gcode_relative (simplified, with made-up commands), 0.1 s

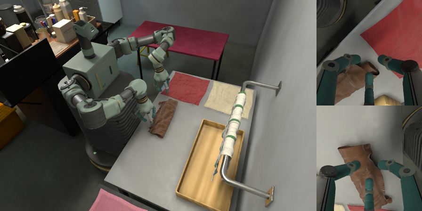R 446 -122 856, 21 1 -98, -72 68 -15, 40, tips 0 -28 147, 24 14 147, -24 14 147. L 426 146 855, 21 0 -98, 19 98 4, 40, tips 0 28 147, 24 -14 147, -24 -14 147. Base. Camera 830 -766 1769, -31 61 -73, 91 41 -4

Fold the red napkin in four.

T1 G91 G1 X0.4 Y1.2 Z0.0 A-0.2 B0.1 C0.0 S39.6
T2 G91 G1 X0.7 Y1.2 Z-0.6 A-0.2 B0.1 C0.0 S39.7
M100 (base) 6.9 24.6 0.0
